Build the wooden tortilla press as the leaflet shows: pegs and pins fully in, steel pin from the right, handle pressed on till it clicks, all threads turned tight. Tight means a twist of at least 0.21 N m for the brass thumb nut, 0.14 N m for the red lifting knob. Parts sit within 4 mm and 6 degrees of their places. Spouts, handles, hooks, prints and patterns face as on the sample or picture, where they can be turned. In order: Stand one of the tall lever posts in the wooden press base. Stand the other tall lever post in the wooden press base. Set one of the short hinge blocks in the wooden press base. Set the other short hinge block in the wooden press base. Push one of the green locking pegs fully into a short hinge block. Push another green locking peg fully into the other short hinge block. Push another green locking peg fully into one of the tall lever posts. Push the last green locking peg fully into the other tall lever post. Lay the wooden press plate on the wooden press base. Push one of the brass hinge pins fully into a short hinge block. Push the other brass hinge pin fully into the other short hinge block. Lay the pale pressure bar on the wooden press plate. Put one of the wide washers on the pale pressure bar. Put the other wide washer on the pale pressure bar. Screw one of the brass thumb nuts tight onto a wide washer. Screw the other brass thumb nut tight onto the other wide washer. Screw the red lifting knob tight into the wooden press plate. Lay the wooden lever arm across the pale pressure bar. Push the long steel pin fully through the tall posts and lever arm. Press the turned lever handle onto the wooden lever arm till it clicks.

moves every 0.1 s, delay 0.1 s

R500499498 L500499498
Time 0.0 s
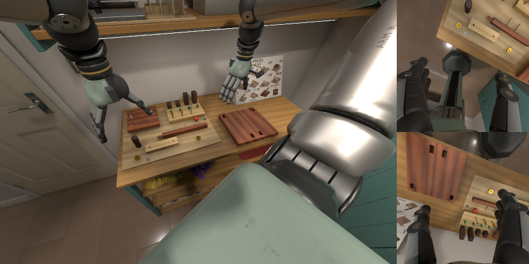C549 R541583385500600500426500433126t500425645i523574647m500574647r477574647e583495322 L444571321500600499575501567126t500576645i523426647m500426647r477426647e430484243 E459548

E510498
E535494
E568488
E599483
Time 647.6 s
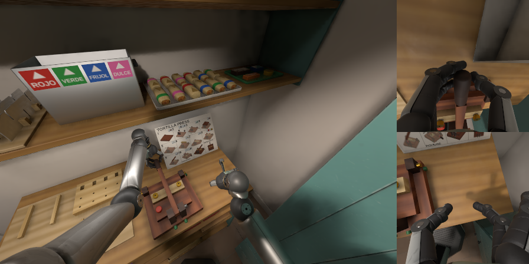C542 R527659338489585551594493532039t500470645i523602629m500528647r477602629e573641234 L431678378521598498586483548026t500522644i523497644m500479647r477479646e440618291 E500541

Lt500511501i500479503m500491500r500488501
Li500479503r500492501
Lt500504500i500484501r500497500
Lt500501500i500490500
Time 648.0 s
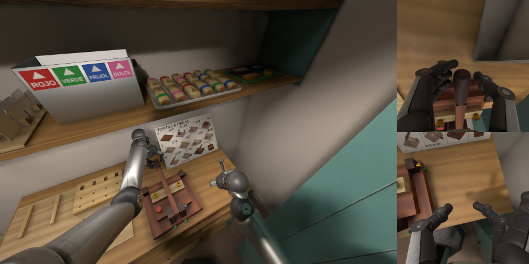C542 R527659338489585551594493532039t500470645i523602629m500528647r477602629e573641234 L431678378521598498586483548044t500531645i523479646m500470647r477469647e440618291 E500541

Lr500501500
hold
hold
hold
hold
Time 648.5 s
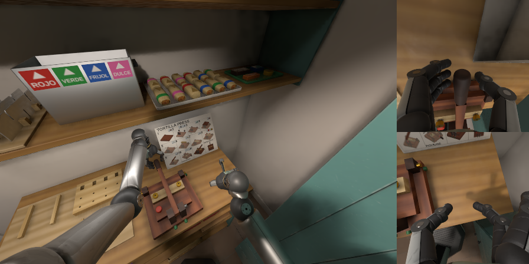C542 R527659338489585551594493532039t500470645i523602629m500528647r477602629e573641234 L431678378521598498586483548046t500533645i523469646m500469647r477469647e440618291 E500541

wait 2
L500498499
L500494499
L499488499
L498480498
L495472497501500501500
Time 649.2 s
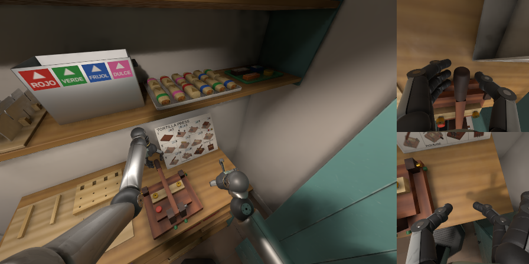C542 R527659338489585551594493532039t500470645i523602629m500528647r477602629e573641234 L431675378521598498586483548046t500533645i523469646m500469647r477469647e440618291 E500541

L488467492502498503500
L480468486503496506500
L468476478506497507500
L458487472509499505500
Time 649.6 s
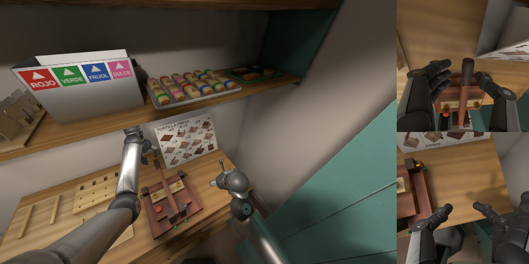C542 R527659338489585551594493532039t500470645i523602629m500528647r477602629e573641234 L424662374514599503585486551046t500533645i523469646m500469647r477469647e438621287 E500541

L450495468510503502500
L448498469511507500500
L446500470511510498500
L446501470511511497500
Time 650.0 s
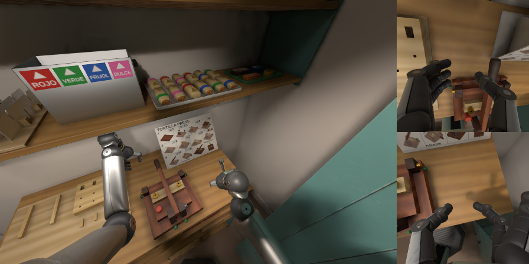C542 R528659338489585551594493532039t500470645i523602629m500528647r477602629e573641235 L403660362513598518588481543046t500533645i523469646m500469647r477469647e436629276 E500541

L449501470510508499500
L453500471509505502500
L464499477506503503500
L478499485504501502500
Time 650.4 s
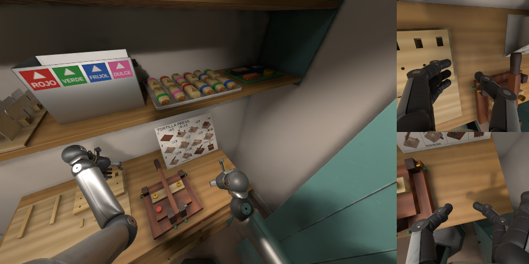C542 R528659338489585551594493532039t500470645i523602629m500528647r477602629e573641235 L381660349516594530592475530046t500533645i523469646m500469647r477469647e437630274 E500541

L490499493
hold
hold
L501499499
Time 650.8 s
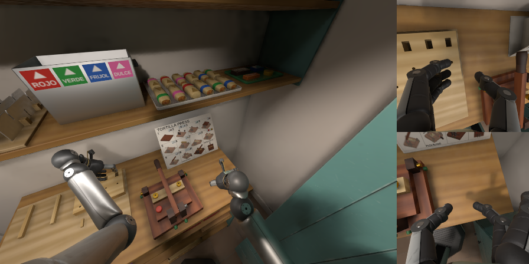C542 R528659338489585551594493532039t500470645i523602629m500528647r477602629e573641235 L377660347515594532593476529046t500533645i523469646m500469647r477469647e437630274 E500541

L502499499t500498500i500501500m500503499r500502500
L510499499500500501500t500495500i500505500m500505499r500505500e506501498
L521499499499499502500t500499500i500501500m500501500r500501500e512504493
L537499500497497503500t500495499i500503500m500503500r500502500
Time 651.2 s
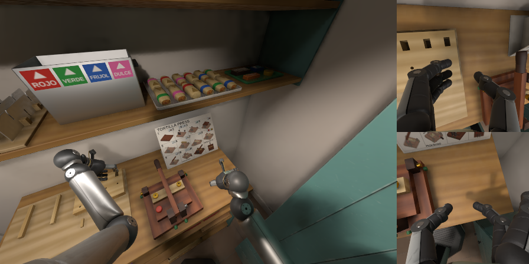C542 R528659338489585551594493532039t500470645i523602629m500528647r477602629e573641235 L380660347514594532593477529041t500530645i523471646m500472646r477472647e438631274 E500541

L550498501497496504500t500498500r500502500
L559499501497495504500t500496500m500502500
L562499500496495505500t500492498i500504499m500504499r500505499
L562499500496495505500t500499500i500501500m500501500r500501500
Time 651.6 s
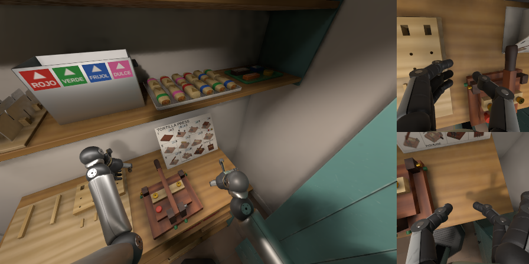C542 R527659338489585551594493532039t500470645i523602629m500528647r477602629e573641235 L401660348506596528592484536036t500527645i523473646m500474647r477474646e444636263 E500541

L561500501497495504500t500502500
L562500502497494504500
L561500502497494505500
L557502501497495505500
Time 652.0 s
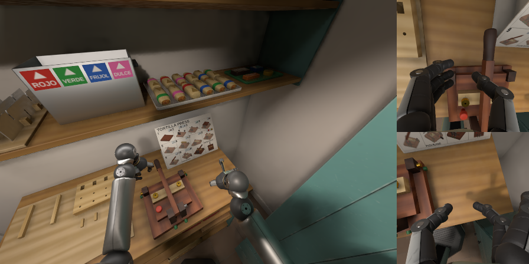C542 R527659338489585551594493532039t500470645i523602629m500528647r477602629e573641235 L428660349497597523589493544035t500527644i523474646m500474646r477475646e439639253 E500541

L550505501497496504500
L536506501498496503500
L522507501
L508504500499499500500
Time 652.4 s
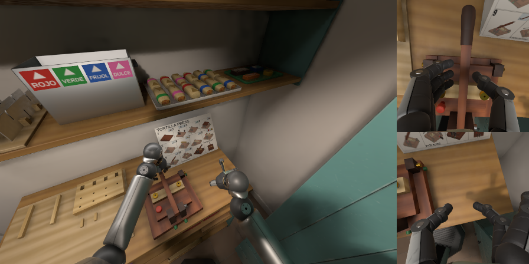C542 R527659338489585551594493532039t500470645i523602629m500528647r477602629e572641235 L447663349489598519587500550036t500528644i523474646m500474646r477475646e432638256 E500541

L502501499
hold
hold
hold
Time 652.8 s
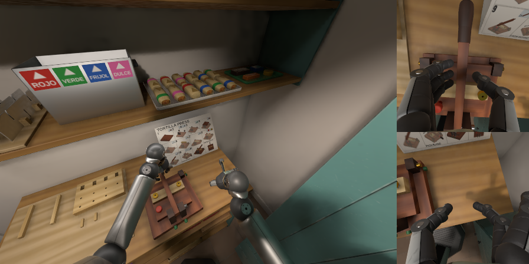C542 R527659338489585551594493532039t500470645i523602629m500528647r477602629e573641235 L448664350489598518586500550036t500528644i523474646m500474646r477475646e433638257 E500541

hold
L500503499
L499508499
L499514498
L499517498t500500501i500501500m500501500r500501500
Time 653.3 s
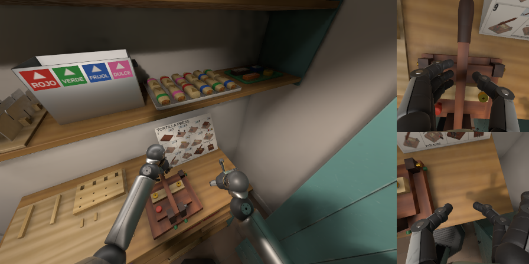C542 R527659338489585551594493532039t500470645i523602629m500528647r477602629e573641235 L448666350490598518587500550036t500528644i523474646m500474646r477475646e432638256 E500541

L500515498t500496500i500505500m500505500r500505500
L500510499t500492500i500508500m500508500r500508500
L500506499t500490500i500510500m500505500r500505500
Lt500496500i500504500m500505500r500505500
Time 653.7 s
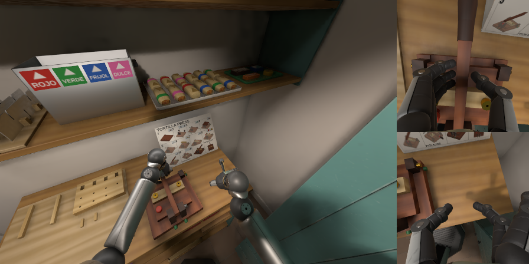C542 R527659338489585551594493532039t500470645i523602629m500528647r477602629e573641235 L448673349489598518586500550026t500523645i523479646m500480647r477480646e432638254 E500541

L500500499t500496500i500499500m500505500r500505500
Lt500498499i500501499m500501499r500501499
Lt500493498i500505499m500503499r500503499
Lt500488495i500507498m500505498r500505498
Lm500506498
Lt500488496i500507498m500507498r500507498
hold
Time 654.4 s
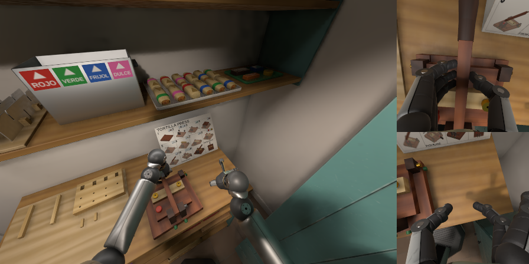C542 R527659338489585551594493532039t500470645i523602629m500528647r477602629e573641235 L448673349489598518587500550020t500519644i523482646m500482646r477482646e432638254 E500541

hold
Lm500506498r500506498
L501499498
hold
L501499497
L501499497
L501499497
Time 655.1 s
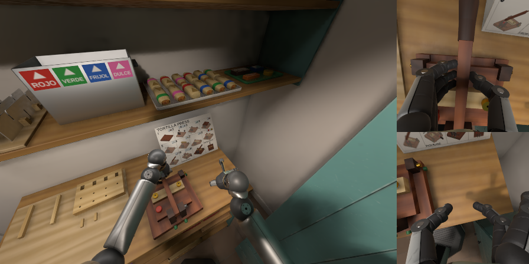C542 R527659338489585551594493532039t500470645i523602629m500528647r477602629e573641235 L448673349489598518587500550020t500519644i523482646m500482646r477482646e432638254 E500541

L501499497
hold
hold
hold
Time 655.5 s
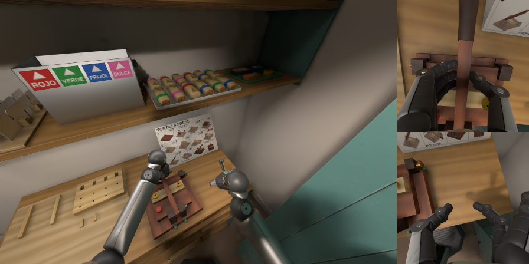C542 R527659338489585551594493532039t500470645i523602629m500528647r477602629e573641235 L448673349489598518587500550020t500519644i523482646m500482646r477482646e432639253 E500541

L502499497
hold
L501499497
L501499497t500491497i500505499m500504499r500505499
Lt500497499i500502500m500502500r500502500
Lt500501500i500499500m500499500r500499500
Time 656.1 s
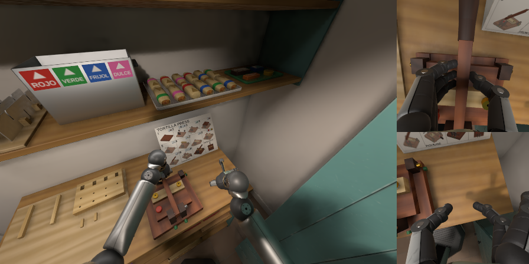C542 R527659338489585551594493532039t500470645i523602629m500528647r477602629e573641234 L448673348489598518587500550020t500520645i523482647m500482647r477482647e432639253 E500541

hold
Lt500501500m500499500r500499500
Li500499500m500499500r500499500
Lt500502500i500498500m500498500r500498500
hold
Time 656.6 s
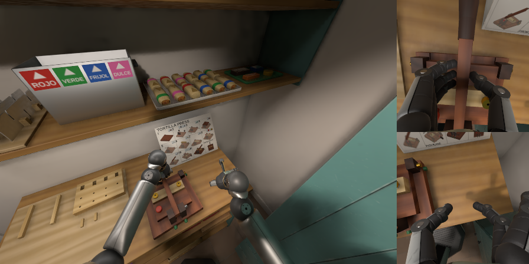C542 R527659338489585551594493532039t500470645i523602629m500528647r477602629e573641235 L449673348490598518587500550025t500522645i523480647m500480647r477480647e432639253 E500541

hold
hold
Li500499500m500499500r500499500
hold
hold
Lt500501500
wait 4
L500494499t500503500i500496500m500496500r500496500
L500488498t500507500i500493500m500493500r500493500e504500502
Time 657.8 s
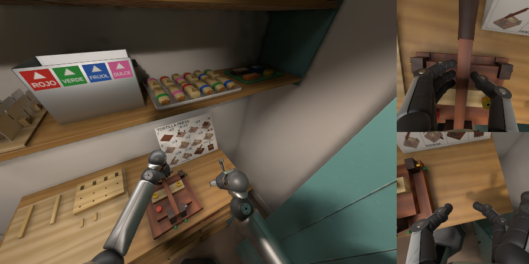C542 R527659338489585551594493532039t500470645i523602629m500528647r477602629e573641235 L449673348490598518587500550028t500524645i523478647m500478647r477478647e432639253 E500541

L499479498t500507500i500492500m500493500r500493500
L498473496i500495500m500495500r500495500
L490475486t500503500
L481482474
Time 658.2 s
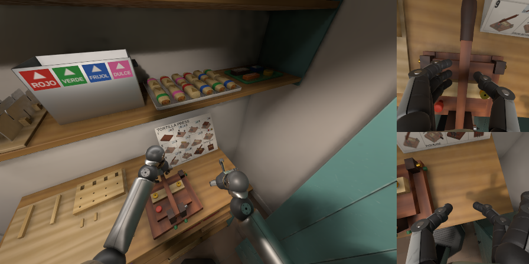C542 R527659338489585551594493532039t500470645i523602629m500528647r477602629e573641235 L448664347490598518587500550042t500530645i523471647m500471647r477471647e433638254 E500541

L472491461
L466497452
L462499447
L462499447500500500500e502502447
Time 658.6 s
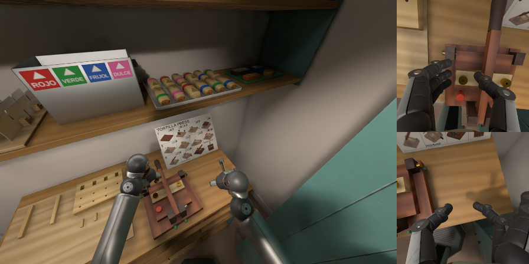C542 R527659338489585551594493532039t500470645i523602629m500528647r477602629e573641235 L435660329490598518587500550044t500531645i523470647m500470647r477470647e430641240 E500541

L463500448e509499447
L464500448
L464499450
L466500452
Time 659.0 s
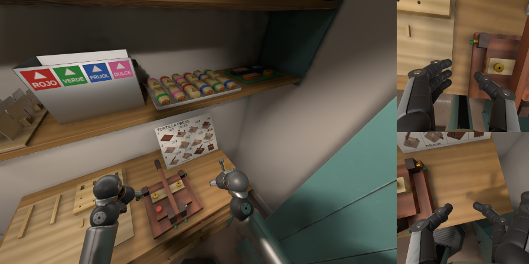C542 R527659338489585551594493532039t500470645i523602629m500528647r477602629e573641235 L419660307490598518587499550044t500531645i523470647m500470647r477470647e434640217 E500541

L474500463
L483500475
L492500489
hold
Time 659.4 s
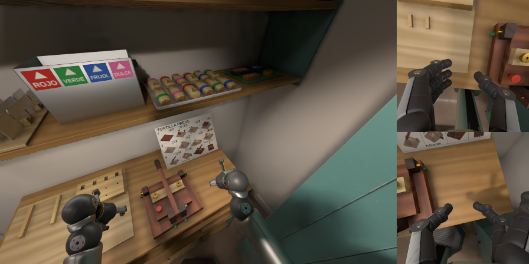C542 R527659339489585551594493532039t500470645i523602629m500528647r477602629e572641236 L409660294490598518587500550044t500531645i523470647m500470647r477470647e443638205 E500541

hold
hold
L505499505t500498500i500502500m500502500r500502500
L512499514t500499500i500501500m500501500r500501500
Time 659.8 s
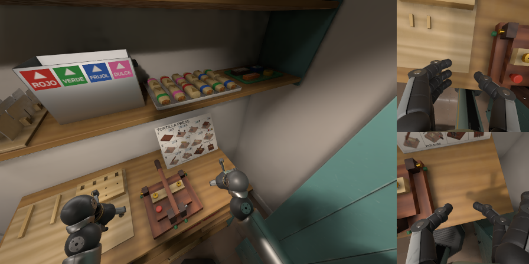C542 R527659338489585551594493532039t500470645i523602629m500528647r477602629e572641235 L409660293489598518586500550044t500531645i523470647m500470647r477470647e443637204 E500541

L520499527t500494499i500503499m500503499r500503499
L527499538t500497500i500503500m500503500r500503500
L533499544t500496499
L535499547t500500501i500501500m500501500r500501500
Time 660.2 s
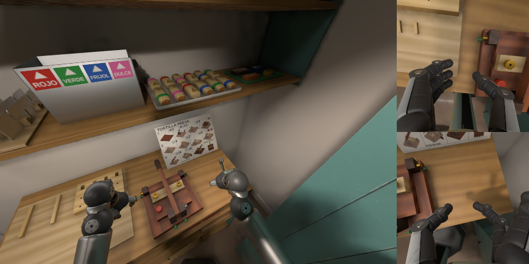C542 R527659338489585551594493532039t500470645i523602629m500528647r477602629e572641236 L419660307489598518586501550037t500528645i523473646m500473646r477473646e435639212 E500541

L535499546
L536499546t500501500
L536499546
L535499546
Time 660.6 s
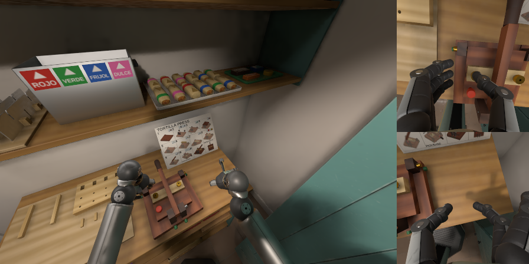C542 R527659338489585551594493532039t500470645i523602629m500528647r477602629e573641235 L433661327489598517586501550037t500528645i523474646m500474646r477474646e429641233 E500541

L533501543
L529504538
L521506526
L513506515
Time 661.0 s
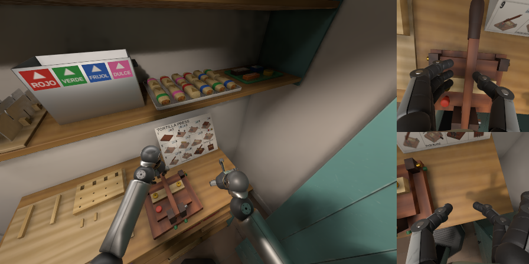C542 R527659338489585551594493532039t500470645i523602629m500528647r477602629e573641235 L446662345489598517586501550037t500528645i523474646m500474646r477474646e431639252 E500541

L505503505
L501500501
L500499499500500500500
hold
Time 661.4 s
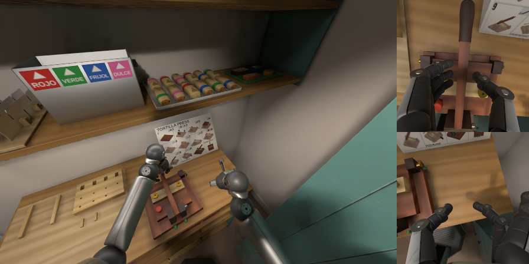C542 R527659338489585551594493532039t500470645i523602629m500528647r477602629e573641235 L449663348490598518586500550037t500528645i523474646m500474646r477474646e433638256 E500541

L500501499
L499508499
L499516498
L499519498
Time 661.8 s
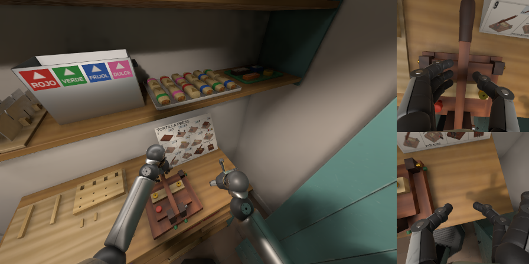C542 R527659338489585551594493532039t500470645i523602629m500528647r477602629e573641235 L448666348490598517586500550037t500528645i523474646m500474646r477474646e433638255 E500541

L500516499t500499500i500501500m500501500r500501500
L500511499t500495500i500505500m500505500r500505500
L500507499t500492500i500508500m500508500r500508500
L500503499t500490500i500510500m500510500r500510500
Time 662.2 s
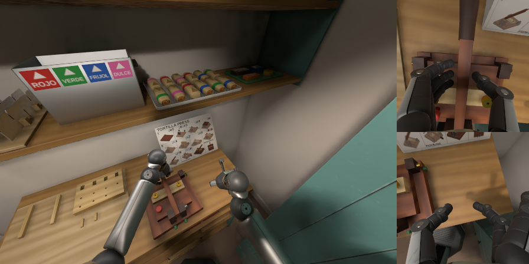C542 R527659338489585551594493532039t500470645i523602629m500528647r477602629e573641235 L448672348490598517586500550032t500526645i523476646m500476646r477476646e432639253 E500541

Lt500497500i500501500m500501500r500501500
Lt500501500i500500501m500500501r500501500
Lt500497499i500502499m500502499r500502499
Lt500492498i500505499m500505499r500505499
Lt500487496i500507498m500507498r500507498
hold
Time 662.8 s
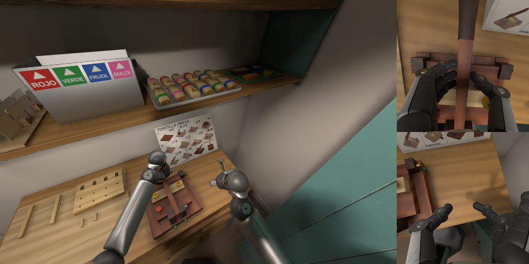C542 R527659338489585551594493532039t500470645i523602629m500528647r477602629e573641235 L448673348490598518586500550021t500521645i523482646m500482646r477482646e432639253 E500541

Lt500488496i500507498m500507498r500507498
hold
L499499500
hold
L499499500
hold
